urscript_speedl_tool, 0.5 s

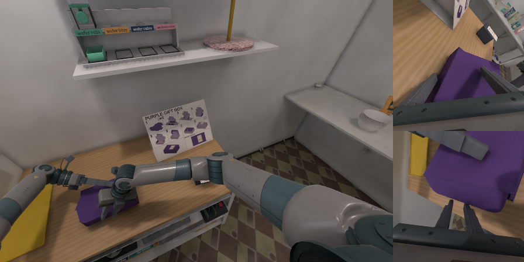R -374 715 250, -49 85 -20, 74 53 41, 30. L -443 734 404, 76 62 19, 63 -65 -42, 125. Base. Camera 819, 0 67 74, 100 0 0

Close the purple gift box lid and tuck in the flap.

speedl(in_tool([0.067, 0.003, 0.005, 0.00, 0.00, 0.00]), a=5) # right
rq_move(196) # right
speedl(in_tool([0.008, 0.001, -0.005, -0.05, -0.04, -0.07]), a=5) # left
rq_move(8) # left
set_base([0.000, 0.000, 0.000])
